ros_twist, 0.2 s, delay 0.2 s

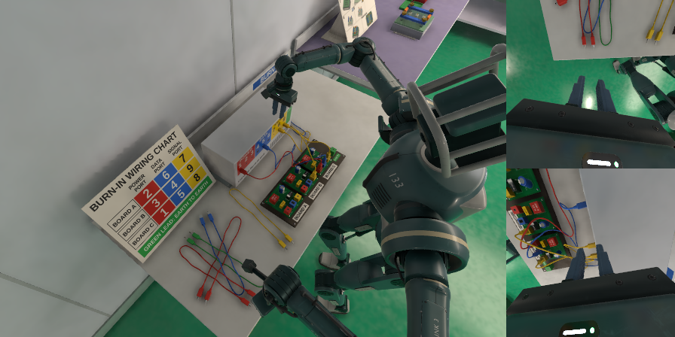R 480 -307 225, 3 7 -100, 91 -41 0, 22. L 382 375 228, 7 -5 -100, -64 -77 -1, 22. Base. Camera 400 536 1055, 12 -55 -82, -98 -22 1

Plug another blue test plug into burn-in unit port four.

right_twist: {linear: {x: 0.053, y: -0.242, z: -0.005}, angular: {x: 0.35, y: -0.32, z: -0.96}}
right_gripper: {position: 0.022}
left_twist: {linear: {x: 0.000, y: 0.000, z: 0.000}, angular: {x: 0.00, y: 0.00, z: 0.00}}
left_gripper: {position: 0.022}
cmd_vel: {linear: {x: 0.000, y: 0.000}, angular: {z: 0.00}}
